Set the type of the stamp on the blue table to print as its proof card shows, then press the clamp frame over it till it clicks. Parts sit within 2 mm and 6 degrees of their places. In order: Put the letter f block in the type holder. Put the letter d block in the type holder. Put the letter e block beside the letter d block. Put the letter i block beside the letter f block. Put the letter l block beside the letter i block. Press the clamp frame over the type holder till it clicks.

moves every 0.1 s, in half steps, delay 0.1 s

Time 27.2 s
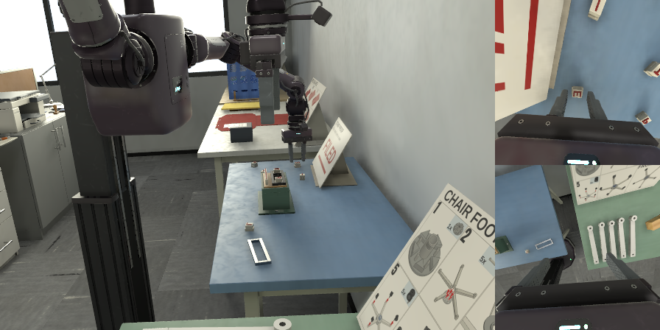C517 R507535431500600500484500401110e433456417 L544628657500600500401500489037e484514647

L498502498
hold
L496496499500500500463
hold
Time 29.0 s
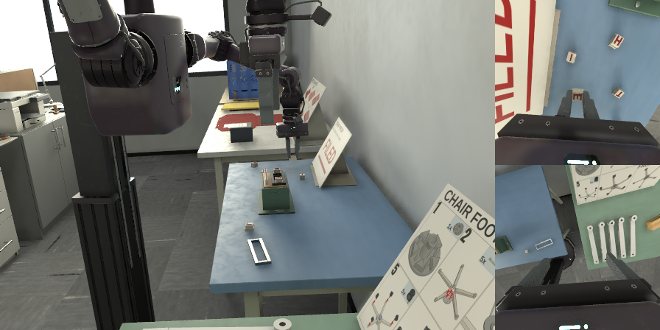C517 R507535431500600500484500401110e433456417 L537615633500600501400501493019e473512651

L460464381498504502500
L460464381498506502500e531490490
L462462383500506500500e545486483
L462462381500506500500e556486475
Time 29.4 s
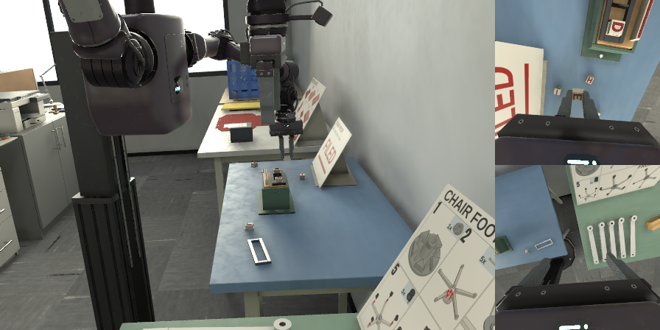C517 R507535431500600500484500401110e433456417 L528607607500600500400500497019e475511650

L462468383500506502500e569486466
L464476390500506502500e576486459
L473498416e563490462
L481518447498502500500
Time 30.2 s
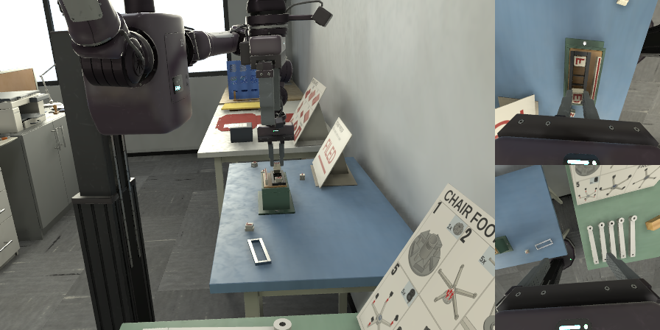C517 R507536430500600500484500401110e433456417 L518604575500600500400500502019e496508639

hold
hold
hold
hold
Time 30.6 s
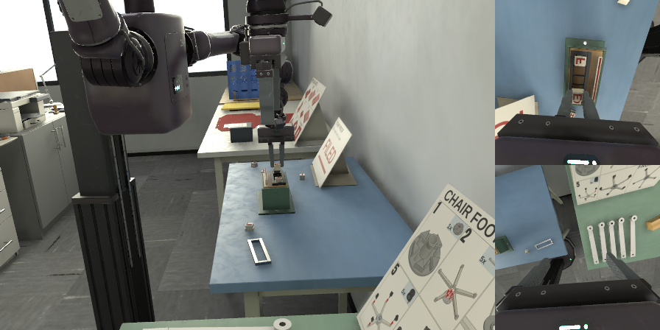C517 R507536430500600500484500401110e433456417 L518604575500600500400500502019e496508639

L497500503
hold
hold
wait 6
L498508502
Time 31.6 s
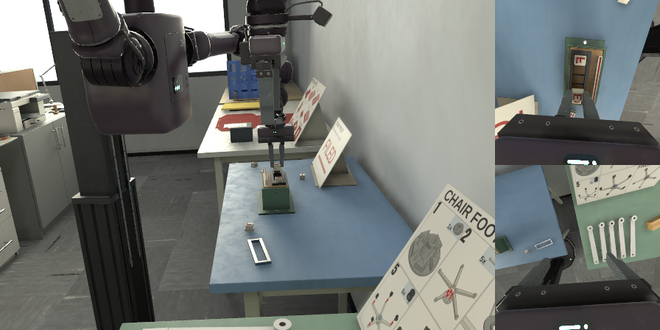C517 R507536431500600500484500401110e433456417 L518604575500600500400500502019e495508639

L498518502
L498520502
L498516500
L498514500
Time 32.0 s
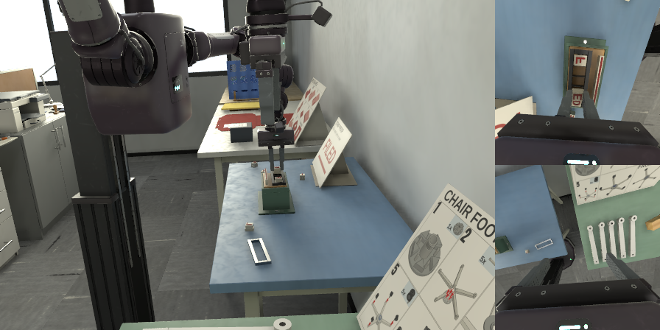C517 R507536431500600500484500401110e433456417 L518608575500600500400500502019e496510639

L498512500
hold
hold
L498500502500500500518
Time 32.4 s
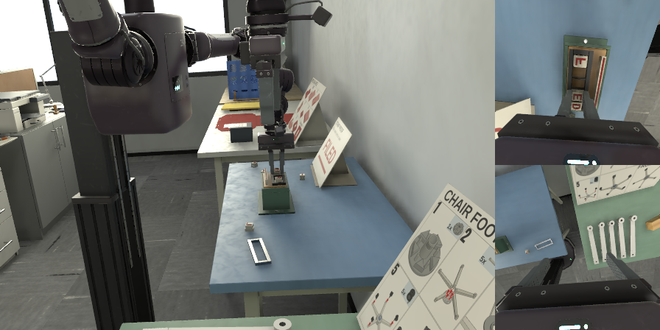C517 R507536431500600500484500401110e433456417 L518610575500600500400500502019e496511639

hold
hold
hold
L498496500
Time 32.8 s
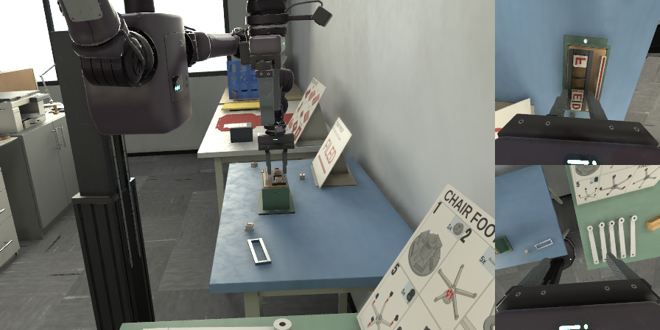C517 R507536431500600500484500401110e433456417 L518610575500600500400500502037e496511639

L498484500500498500500
L501470504500492500500
L513470525500474500500
L526478549500456500500
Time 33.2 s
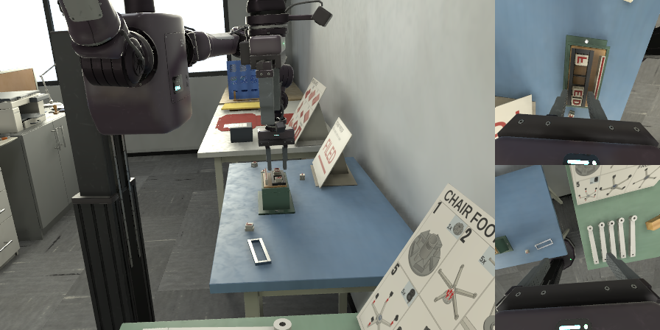C517 R507536430500600500484500401110e433456417 L519606576500600500400500497037e495510639

L536494569500440500500
L542510581500430500500
L543520585500428500500
L545522585500428500500
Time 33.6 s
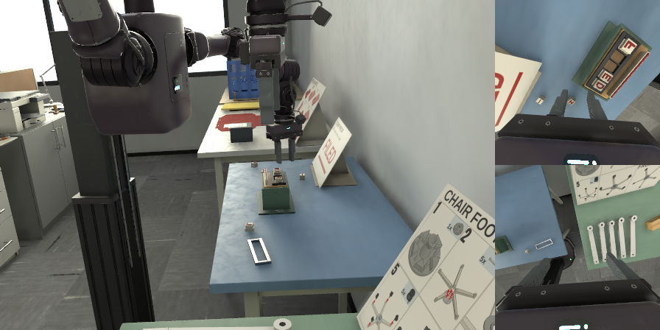C517 R507535431500600500484500401110e433456417 L527606592500600500413500451037e487510645

L546522583500428500500
L544524581500430498500e497500503
L542528581502430498500
L541532574500432498500
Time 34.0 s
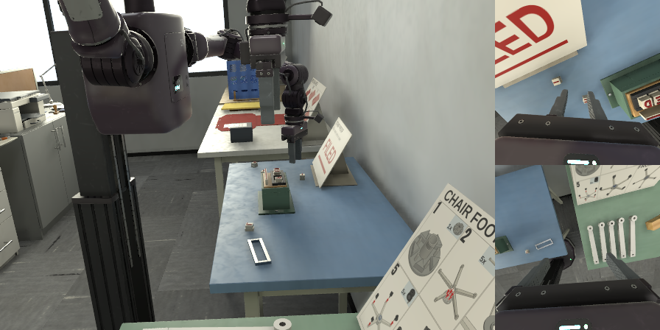C517 R507535431500600500484500401110e433455417 L538612611500600500452500412037e482511647

L528538553500448500500
L514538530500468500500
L506528511500486498500
L500514502
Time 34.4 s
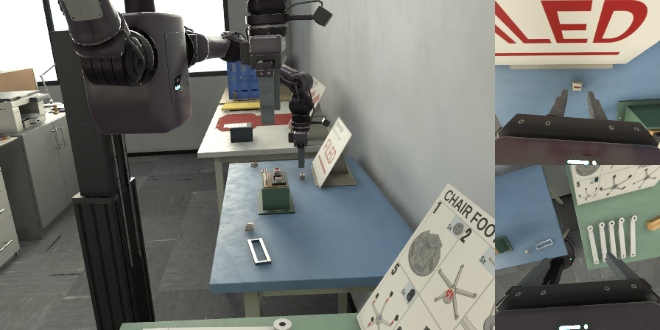C517 R507535431500600500484500401110e433455417 L543620621499600500485499401037e485513646

L498504498
hold
hold
hold
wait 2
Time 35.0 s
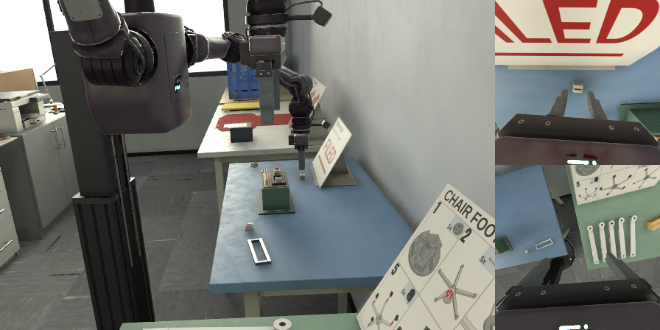C517 R507535431500600500484500401110e433455417 L544622621500600500485500401037e485514646

L497498497500498500500
hold
hold
hold
L498516498
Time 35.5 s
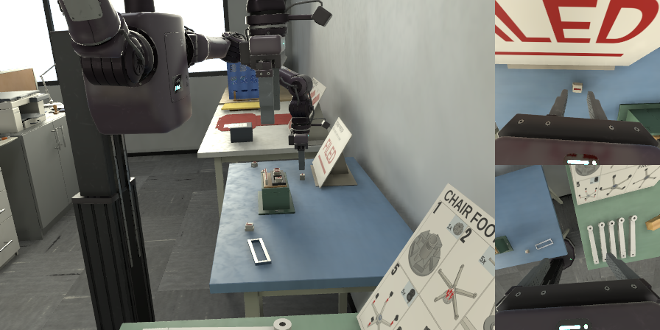C517 R507535431500600500484500401110e433455417 L544622621500600500486500401037e485514646

L498534498
L498538500502500500500
L498530500
L496516499
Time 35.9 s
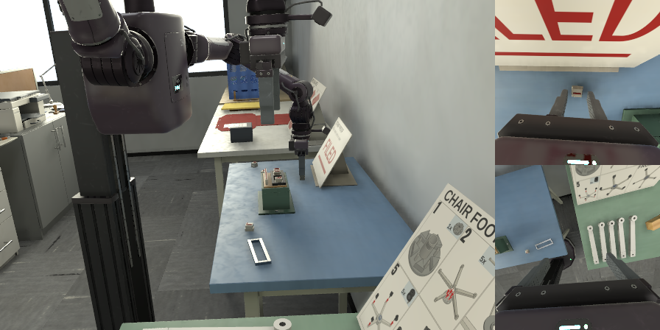C517 R507535431500600500484500401110e433455417 L544628621500600500486500401037e488516644

hold
hold
L498498500500500500463
hold
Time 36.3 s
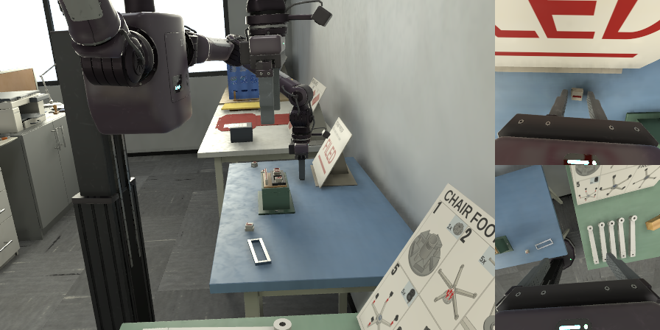C517 R507535431500600500484500401110e433455417 L543630621500600501486500401037e488516644

hold
hold
hold
hold
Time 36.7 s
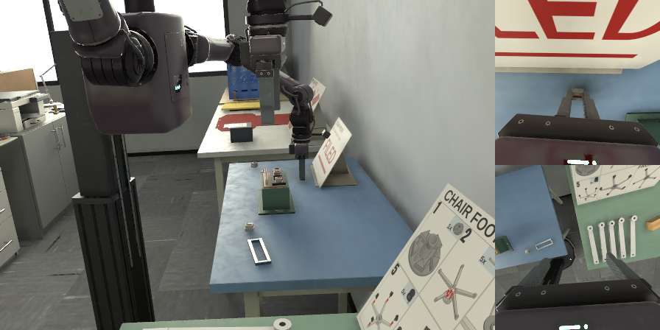C517 R507535431500600500484500401110e433455417 L544630621499600501486500401019e489516644

hold
hold
L497480495500508498500
L493460486500518498500
L480444459500536500500e490478508
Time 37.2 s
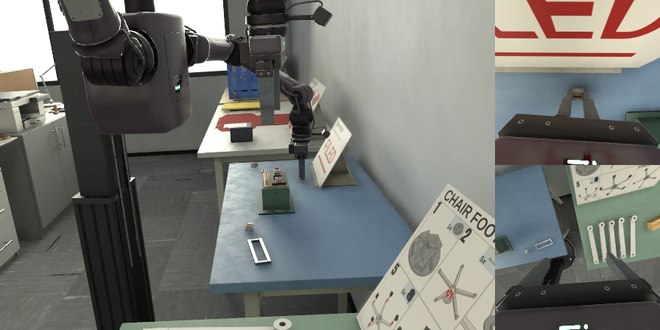C517 R507535431499600500484500401110e433455417 L543629620500600501483501401019e488516644

L466434429500554500500e495476505
L457434413500564500500
L455440406500566502500
L455444402500568502500
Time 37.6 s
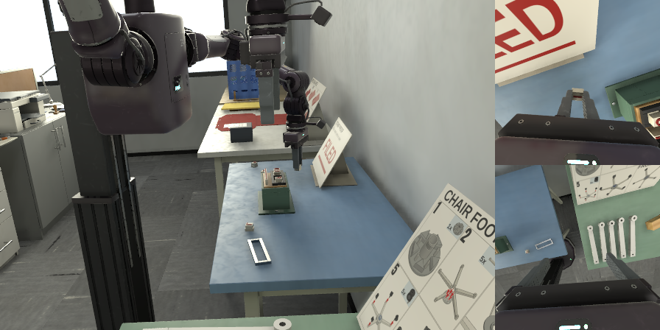C517 R507535431500600500484500401110e433456417 L537615607501600500448501415019e485511646

L455446402500568500500
L453446402500568500500
L454448400500566500500e550480466
L452460402500564502500e561478454
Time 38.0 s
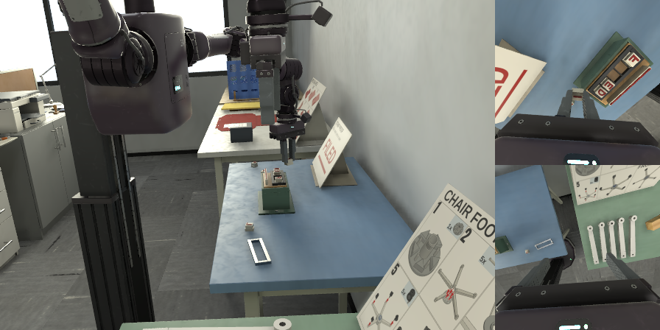C517 R507535431499600500484500401110e433456417 L527603585501600500412501452019e490509643

L454476408500560502500e565472444
L469508434500546500500e553482452
L483536466500532500500e537502463
L492534488498516500500e516512483
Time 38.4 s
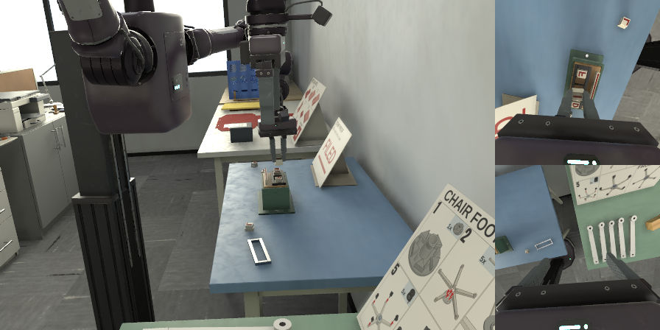C517 R507536430500600500484500401110e433455417 L519599566501600501400501495019e503504633

L497518497498504500500e508506491
L497508503
L498502502
hold
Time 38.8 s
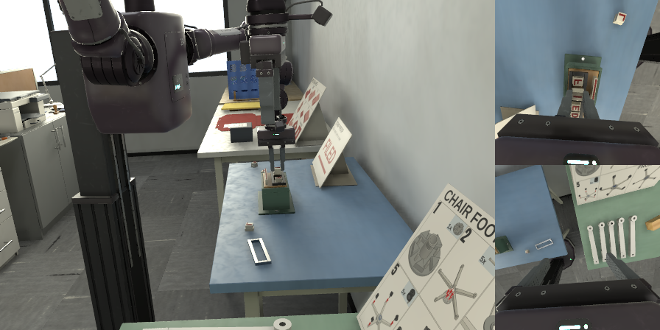C517 R507535431500600500484500401110e433455417 L518604564501600500400501502019e505505630

hold
hold
hold
hold
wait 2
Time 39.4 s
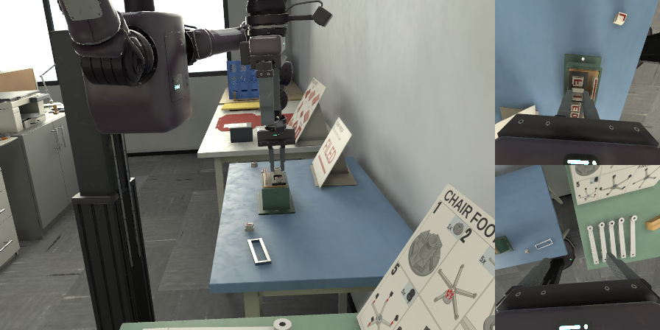C517 R507536431500600500484500401110e433455417 L518604564501600500400501502019e505505630

L500508502
L502518502
L500522502
L500518502
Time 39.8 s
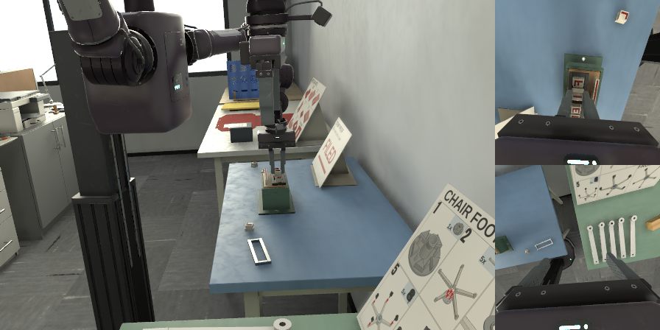C517 R507536430500600500484500401110e433455417 L518607564500600500400500502019e505506630

L498514502
L496512501
L498508502
hold
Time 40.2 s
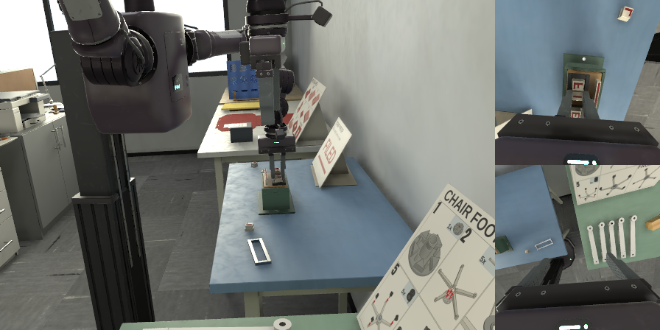C517 R507536430500600500484500401110e433455417 L518610565501600500400501502019e506508630

hold
L498500500500500502518
hold
hold
hold
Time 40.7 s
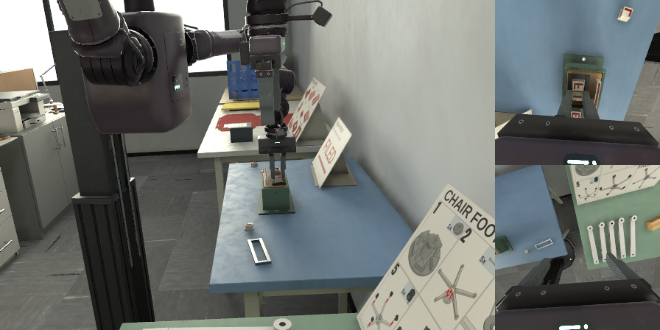C517 R507536431500600500484500401110e433455417 L518610564500600500400500502019e506508629

hold
hold
L500490502
L498476502
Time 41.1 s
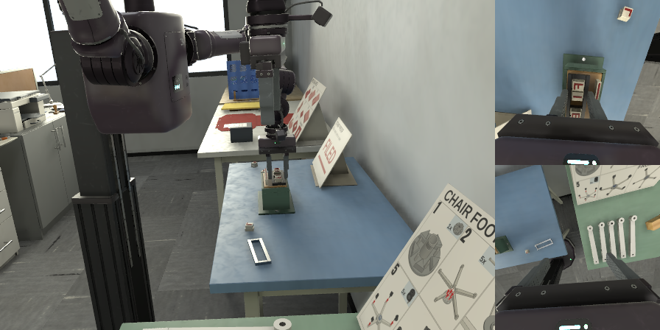C517 R507536430500600500484500401110e433455417 L518610564500600500400500502037e506508629

L489470485500502498500
L476474460500506500500
L463488435500508500500e546492438
L451508414500508500500
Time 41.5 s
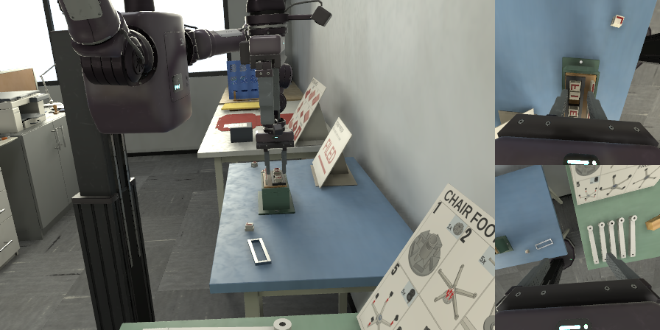C517 R507535431500600500484500401110e433455417 L516605561500600500400500504037e508506627

L443522404500508500500
L441528402500510500500
L443532404500510500500
L444538408500510500500
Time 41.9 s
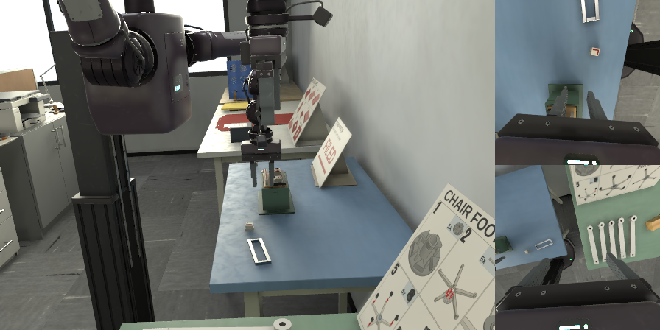C517 R507536430500600500484500401110e433455417 L504609540500600501401500511037e520510605

L454542427498508500500e514534405
L471544455498506500500e503530437
L486536481
L493522496
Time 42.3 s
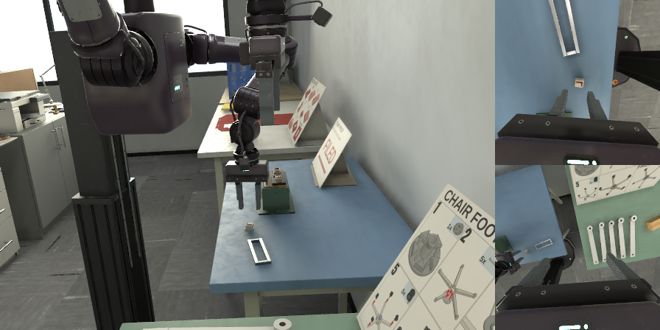C517 R507536430500600500484500401110e433456417 L495618523500600501401500517037e524519583

L498510502
hold
hold
hold
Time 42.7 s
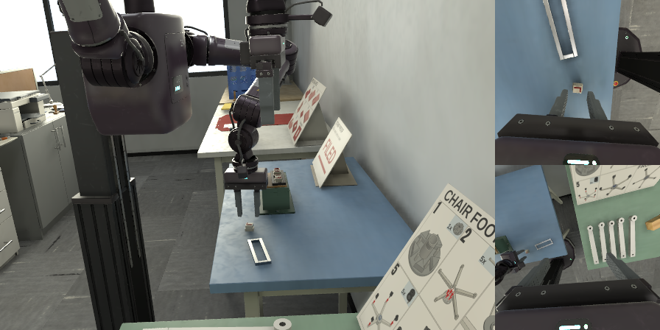C517 R507536430500600500484500401110e433456417 L494622523500600500401500517037e524521582

hold
hold
L499500506
hold
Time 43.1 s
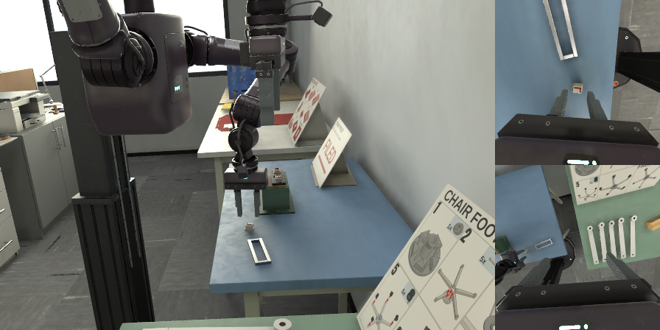C517 R507536430500600500484500401110e433456417 L494622523500600500401500517037e524521582

L499500504
hold
hold
L498518500
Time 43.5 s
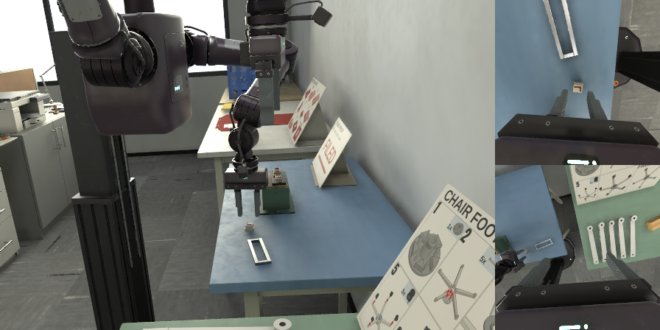C517 R507536430500600500484500401110e433456417 L494622523500600500401500517037e524521583

L498536500
L498538502
L500530502
L500516502
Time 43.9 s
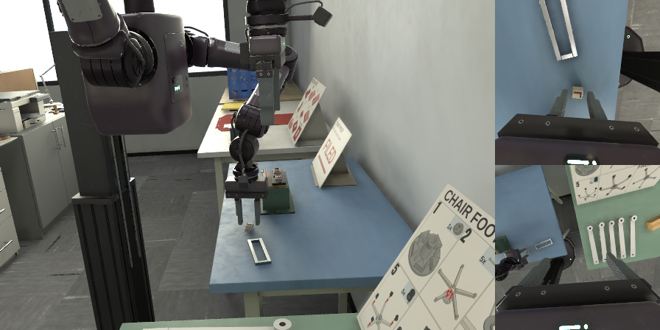C517 R507536430500600500484500401110e433456417 L494629523500600500401500517037e523525582

hold
hold
L498498502500500500463
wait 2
L500500502
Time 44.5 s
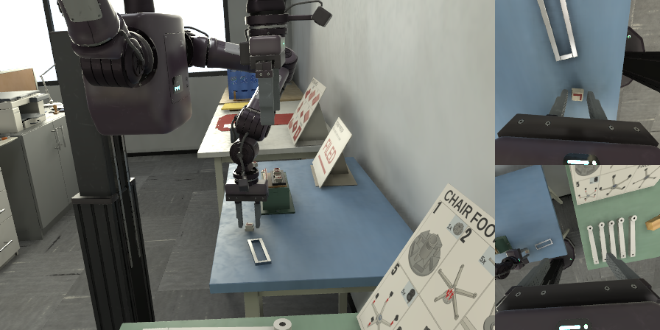C517 R507536430500600500484500401110e433456417 L494630523500600500401500517037e523526581

hold
hold
hold
hold
L500484502
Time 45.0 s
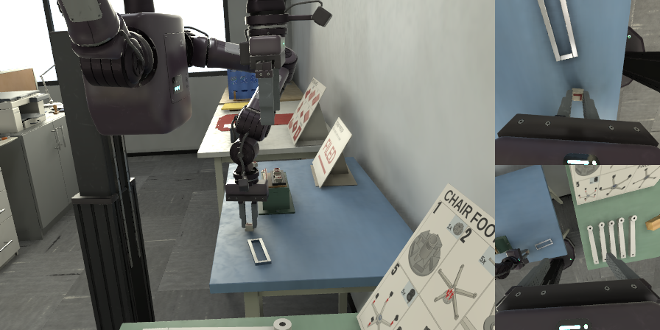C517 R507536430500600500484500401110e433456417 L494630523500600500401500517019e523526581

L499464504500498500500
L505436515500496500500
L512414529500494500500e507440544
L524414552500492502500e499432571
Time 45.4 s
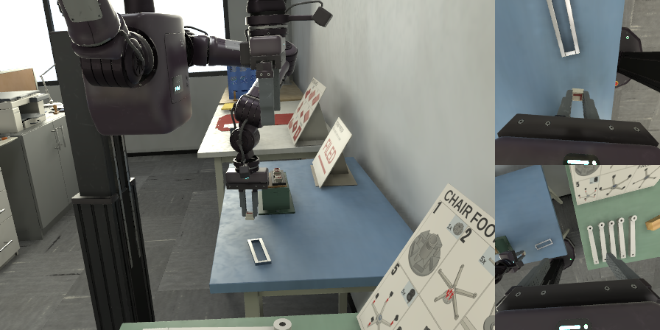C517 R507536430500600500484500401110e433456417 L495620525500600500401500515019e524522584

L535426575500492500500
L542444589500492500500
L547460598500492500500
L548470600500494500500
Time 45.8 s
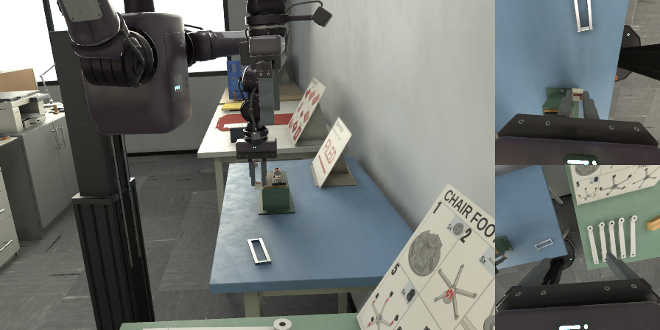C517 R507536430500600500484500401110e433455417 L504605542500600499400500509019e520509605

L548474600500494500500
L547480598502492500500
L542490589502492500500e437490572
L529508564
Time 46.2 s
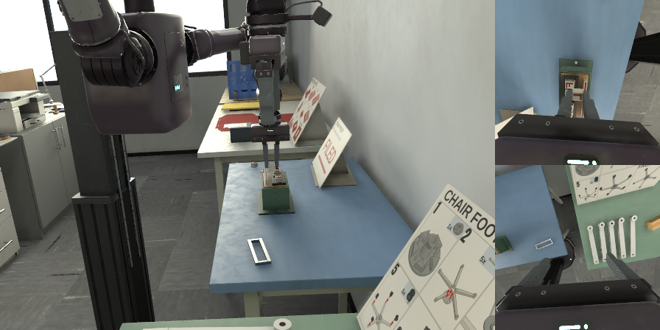C517 R507535431500600500484500401110e433455417 L515600563499600499400499503019e506505629

L515524534500498500500
L505524513
L500514502
hold
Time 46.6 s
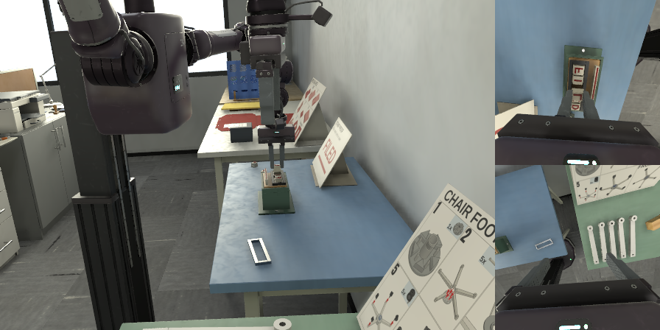C517 R507536431500600500484500401110e433456417 L518604570499600499400499502019e500506636

L498500500
hold
hold
hold
hold
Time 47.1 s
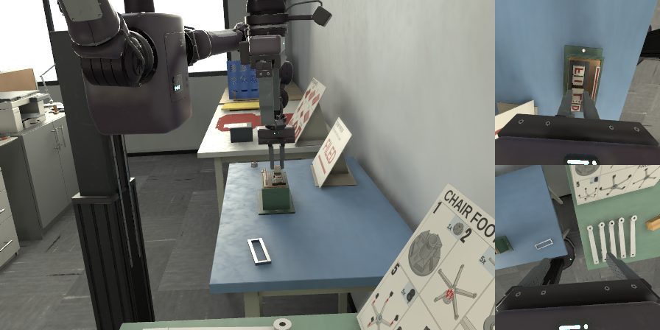C517 R507536431500600500484500401110e433455417 L518604570499600499400499502019e500506636

L498498498
hold
hold
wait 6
L498510500502500498500
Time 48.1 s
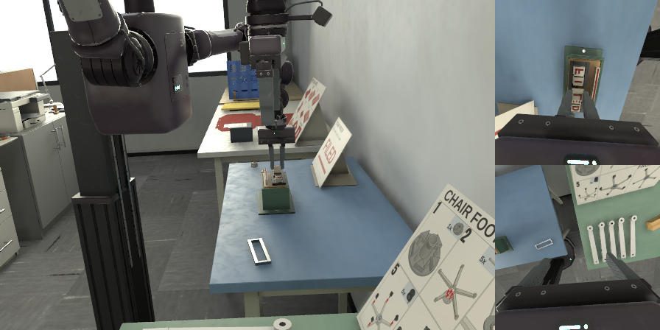C517 R507536431500600500484500401110e433455417 L518604570499600499400499502019e500506635

L498518498
L498520498
L498518500
L498514502
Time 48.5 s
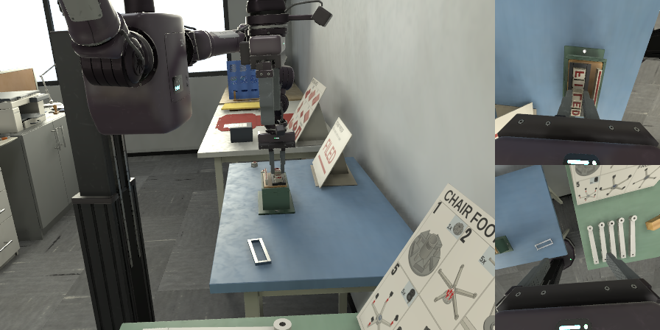C517 R507536430500600500484500401110e433455417 L518608569500600501400500502019e502508634

L498512502
hold
L498500500
hold
hold
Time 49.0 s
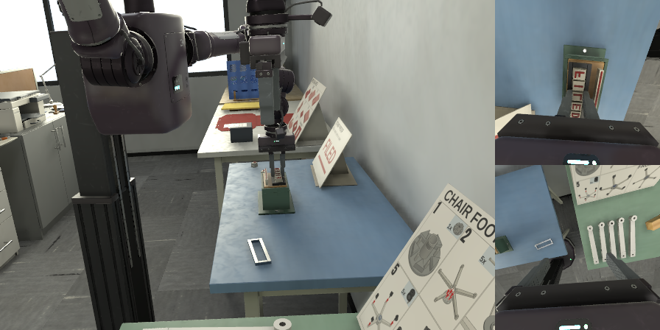C517 R507536431500600500484500401110e433455417 L518610570500600501400500502019e502509634

L498500500500500500518
hold
hold
hold
hold
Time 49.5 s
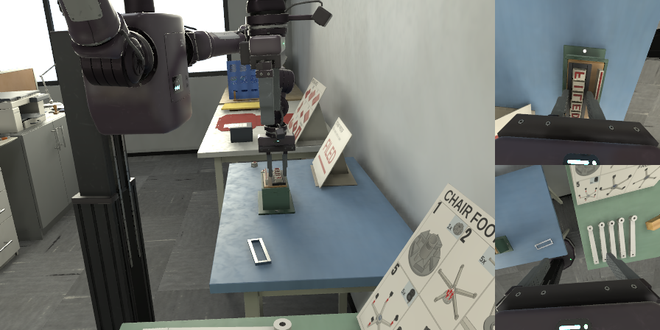C517 R507536431500600500484500401110e433456417 L518610569500600501400500502037e502509633

L498500502
L498496502
L498482500
L497468493
L489468465500498498500e524484474
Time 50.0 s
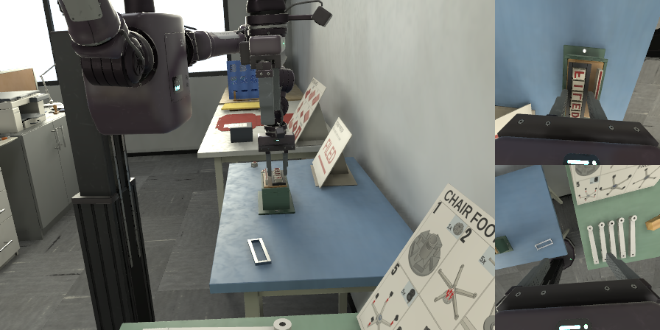C517 R507536431500600500484500401110e433455417 L518609569500600501400500502037e502508634

L482478431500494500519e551486443
L478494403500494500500e567500416
Re506500501 L473508388500494500500e573512391
L470516383500494500500e567520377
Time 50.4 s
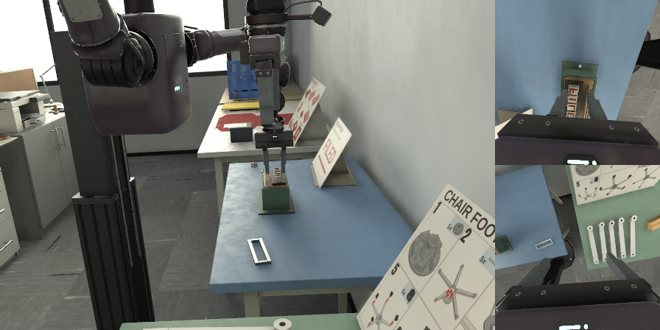C517 R507536431500600500484500401110e433456417 L515604556501600500400501499037e511506622

L468518381500494500500e556524373
L468520383498492500500e537526375
L470518383498492500500
L470518383498494500500
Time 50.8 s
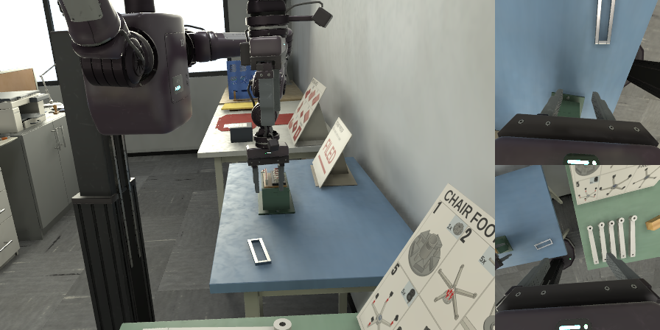C517 R507536430499600500484500401110e433456417 L509609529500600501400500493056e523511594

L469520385498494500500e499508373
L471526387500494500500e488500375
L476530395498494500500e477518387
L479538424498496500500
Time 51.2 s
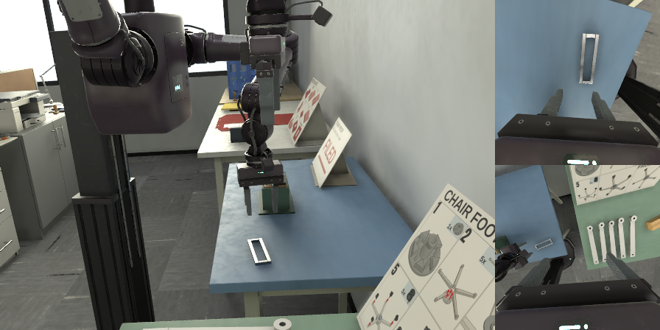C517 R507536430500600500484500401110e433455417 L502614503500600501401500488056e523514566

L487540456498498500500
L495530485498498500500
L498516498
L500506502
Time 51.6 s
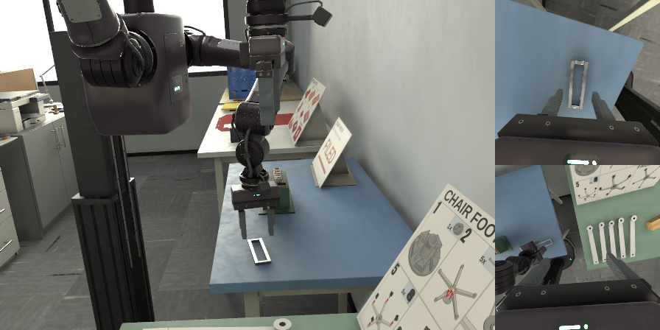C517 R507536430500600500484500401110e433456417 L499622491500600501401500485056e519520554

hold
hold
hold
hold
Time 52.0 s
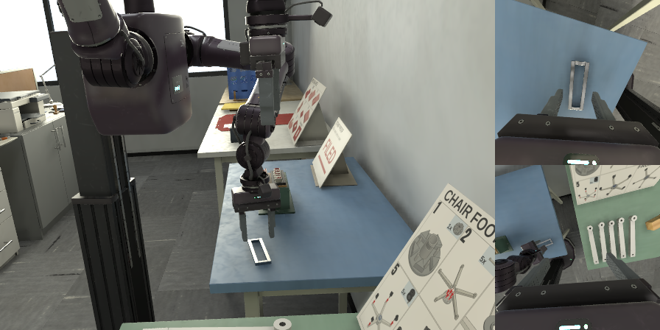C517 R507536430500600500484500401110e433456417 L499623491500600500401500485056e519521553

hold
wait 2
L499498506
hold
hold
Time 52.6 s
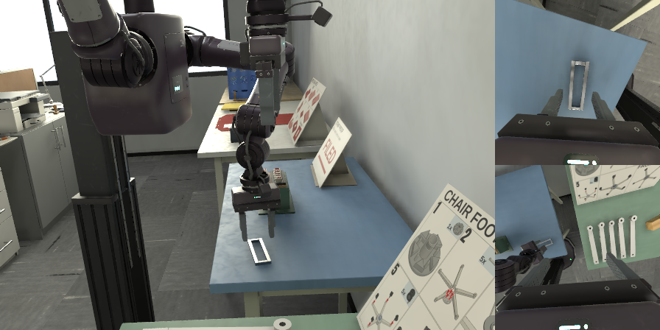C517 R507536430500600500484500401110e433456417 L499623491500600500401500485056e519521554

hold
L498510502
L498522502
L498532502500502500500
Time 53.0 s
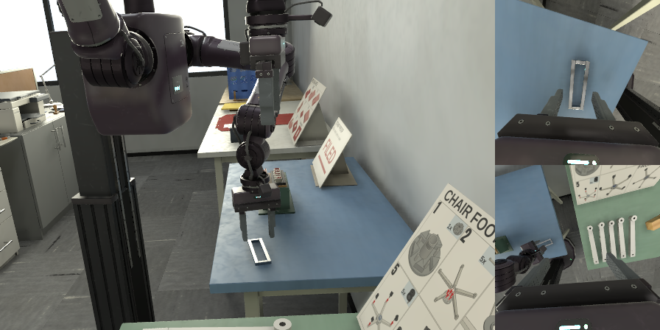C517 R507536430500600500484500401110e433456417 L499624491500600500401500485056e519521554

L498536500
L498532502
L500520502
L498508502
